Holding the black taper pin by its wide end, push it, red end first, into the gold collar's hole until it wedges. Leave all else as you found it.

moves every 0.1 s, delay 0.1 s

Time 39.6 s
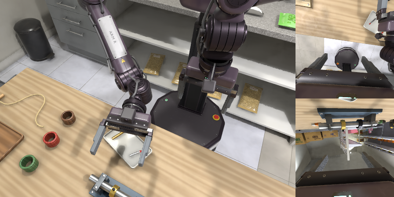C550 R482620302476501403597500476110e458573417 L538614339500600500409500542110e609529348

done
